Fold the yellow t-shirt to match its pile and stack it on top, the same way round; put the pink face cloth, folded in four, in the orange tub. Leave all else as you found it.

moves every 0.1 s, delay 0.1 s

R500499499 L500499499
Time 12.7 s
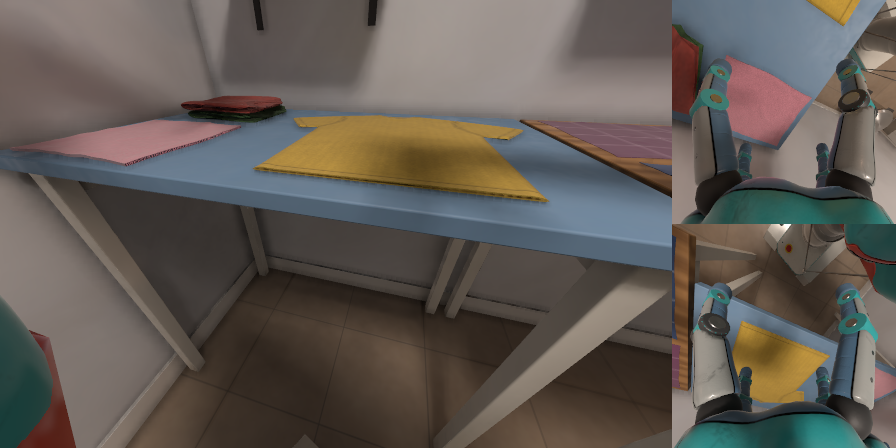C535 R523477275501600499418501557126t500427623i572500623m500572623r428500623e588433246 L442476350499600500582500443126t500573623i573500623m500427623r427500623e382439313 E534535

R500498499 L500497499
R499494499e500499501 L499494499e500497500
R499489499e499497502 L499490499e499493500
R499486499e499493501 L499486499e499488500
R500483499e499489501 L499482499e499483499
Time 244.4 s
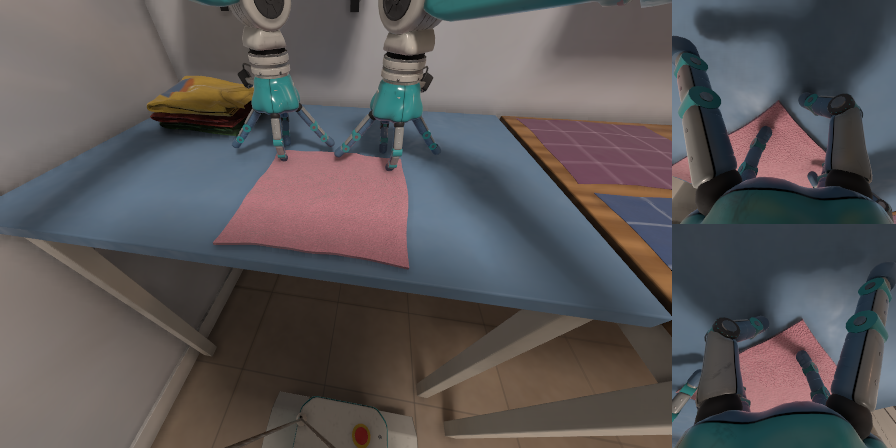C547 R522556347500600500504500400047t500469623i594500611m500530623r408500612e559488287 L471556357500600500497500600046t500530623i595500610m500471623r408500612e420479311 E509546

Rm500501501 L500502500
Lm500498501
hold
hold
R500501499t500505500m500496501r496500496 L500501499t500496500i502500498m500503501
R500501498 L500501497
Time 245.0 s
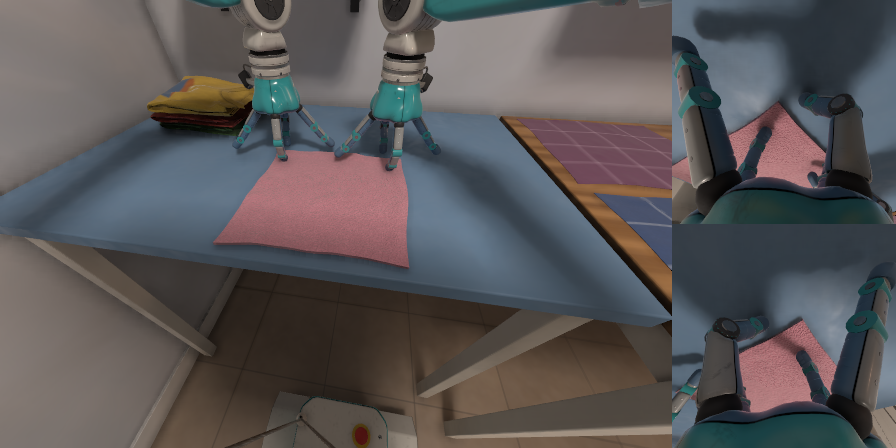C547 R522556348500600500504500400047t500470623i594500611m500530623r408500612e559488287 L472556357500600500497500600047t500530623i595500610m500470622r408500612e421479311 E509546

R501501497t500505500m500496500 L500501496t500496500m500503501
R501501497t500505500m500496500 L499502497t500496500m500503501
R501501497t500505500m500496500 L499502497t500496500i502500498m500503501
R500501496t500505500 L500501496t500496500m500503501
R500501496t500505500m500497501 L500501496t500496500m500503501
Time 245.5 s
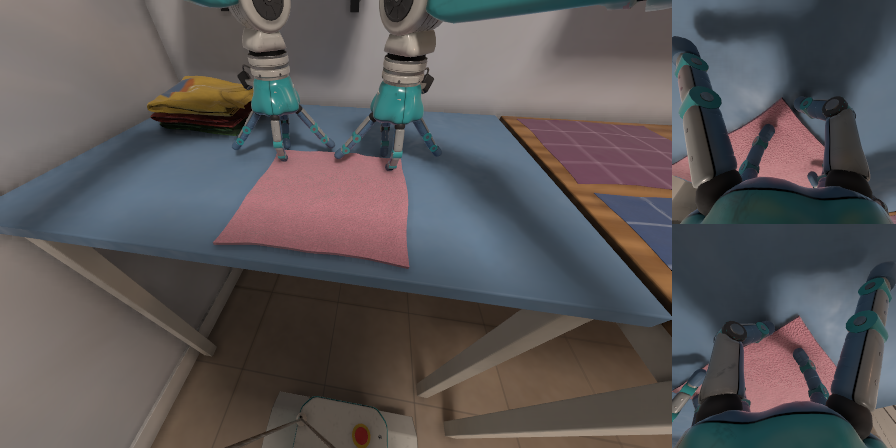C547 R522556346500600500504500400032t500478623i594500611m500524622r408500612e561488287 L472556356500600500497500600034t500523623i594500610m500476622r408500612e420478311 E509546

R500501497t500505500m500497501 L500501496t500496500m500503501
R501501497t500505500m500498501 L500501496t500496500m500503501
R501501496t500505500m500497501 L500502497t500496500m500503501
R500502496t500505500m500497501 L500502497t500496500m500503501
R500502497t500505500m500498501 L499502496t500496500m500503501
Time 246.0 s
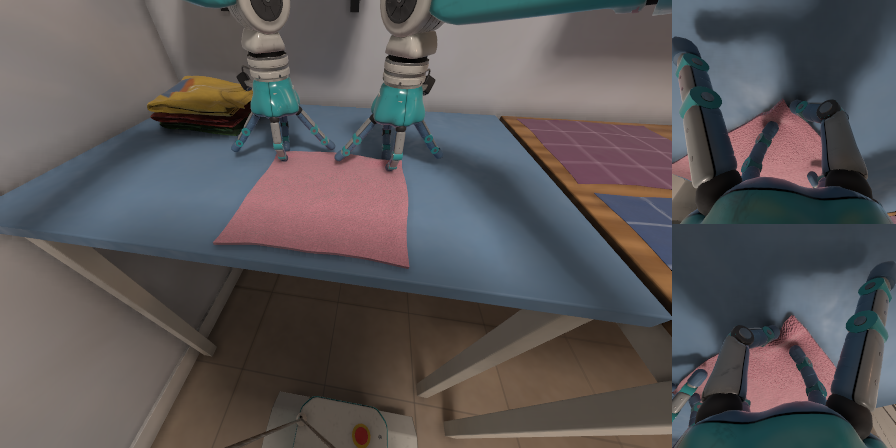C547 R522557344500600500504500400017t500486623i594500611m500516622r408500612e564489287 L472556354500600500497500600020t500517623i594500611m500483622r408500612e418478311 E509546

R501502497t500505500m500498502 L499502496t500496500m500503501
R501502497t500505500m500498502 L500502497t500496500m500502501
R501502497t500505500 L499502497t500495500m500502501
Rt500505500m500498502 L499502498t500495500m500502502
Rt500506500m500498502 Lt500495500m500501502
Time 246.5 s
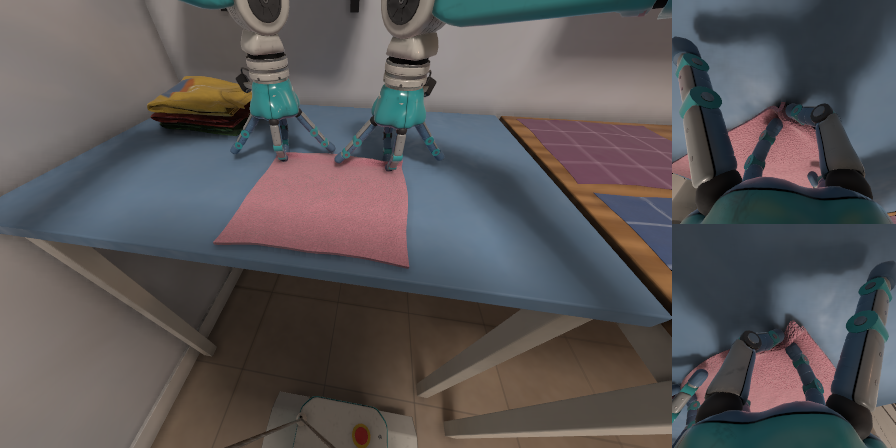C546 R522557343500600500504500400006t500492624i594500611m500511622r408500612e566490287 L472557352500600500497500600008t500511623i594500611m500490621r408500612e417478311 E509546

R500502500t500506499m500502501 Lt500495500m500501502
R500502500m500501501 L499503501t500495500m500502501
Rt500513492i501500499m500487493r497500497 Lt500494499m500498501
Rt500520486i499500501m500475484r499500499 L499503500t500493499
Rt500526480i496500503m500468475r502500502 Lt500493496i502500498m500507497
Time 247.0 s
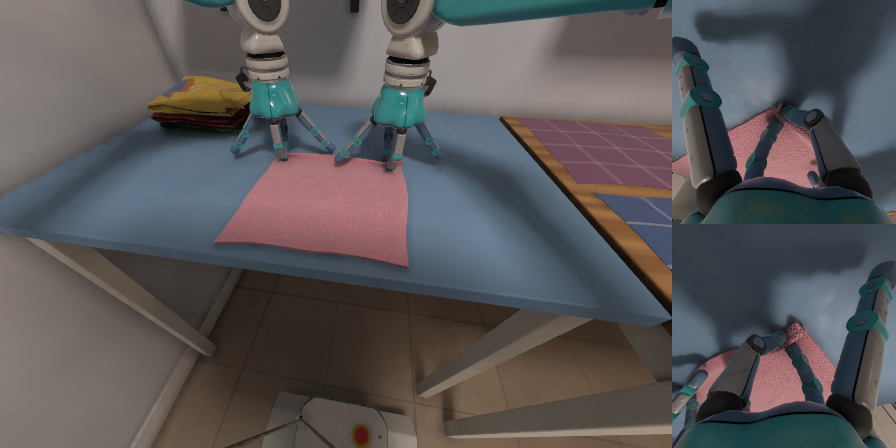C546 R522556343500600500504500400002t500495624i594500611m500510622r408500612e566490287 L472556353500600500497500600004t500507624i594500610m500490623r408500612e417478311 E509546

Ri494500504r504500503 L499503499t500485490i499500500m500520488r499500499
Ri494500504r504500503 Lt500477482i497500503m500531477r501500501
Ri494500504r504500503 Lt500476481i495500504m500532475r504500503
Ri494500504r504500503 Li495500504r504500503
Ri494500503r503500502 Lr504500503
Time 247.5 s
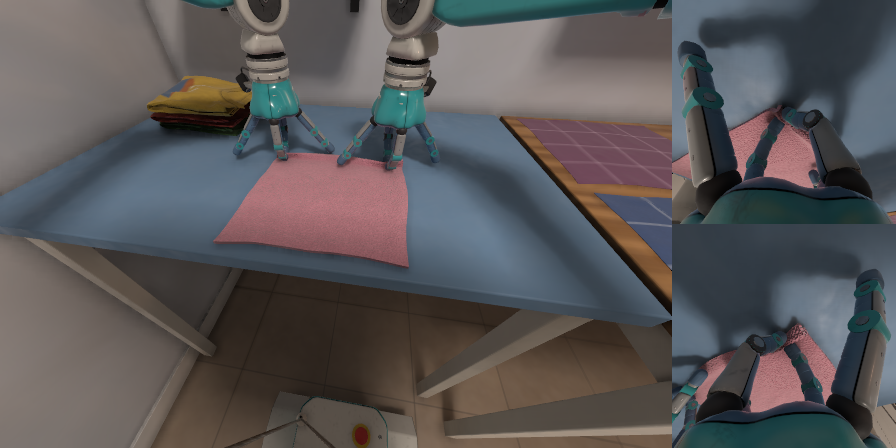C547 R522557343500600500504500400001t500495624i585500617m500509621r414500617e566490287 L472557353500600500497500600000t500505623i589500615m500492621r411500615e417478311 E509546

R500499499i494500503 L499500499i496500503r504500503
R500497499i494500503 L499497498
R500493498i495500503 L499493497500499500500m500530476
R499488496i495500502 L499489496
R499484494 L499485494
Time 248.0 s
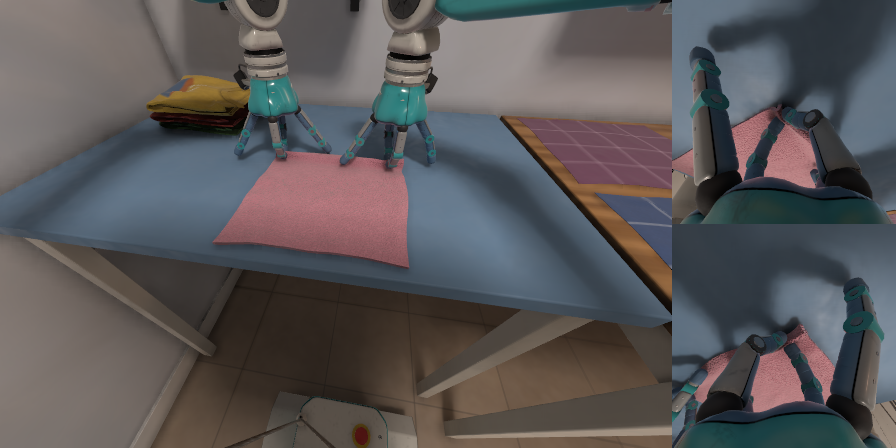C547 R522554342500600500504500400000t500495624i577500621m500509621r418500619e568489287 L472554351500600500496500600000t500505623i585500617m500492621r415500618e416477311 E509546

R499482492t500524481 L499482492
R499481490499500500500 L498481491500500501500i499500500
R499481488 L498481489
R497482487 L498482486
R497483485 L498482485i496500502
